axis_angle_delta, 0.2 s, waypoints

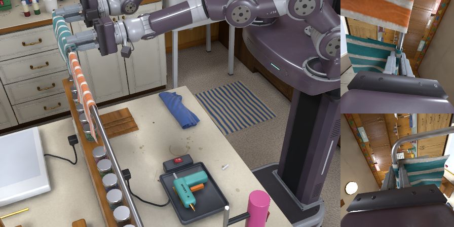R 769 -239 1269, 100 2 1, 1 -1 -100, 15. L 767 -43 1269, 100 2 1, 0 -1 100, 15. Base. Camera 823 925 1780, -25 -72 -64, -93 36 -4

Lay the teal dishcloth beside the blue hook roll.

right position: -0.2 0.1 0.0; rotation: 0.22 0.75 -0.62 0.9; gripper: 1.3
left position: -0.3 -0.1 0.0; rotation: 0.13 0.99 -0.09 1.0; gripper: 1.2
base: 0.0 0.0 0.0
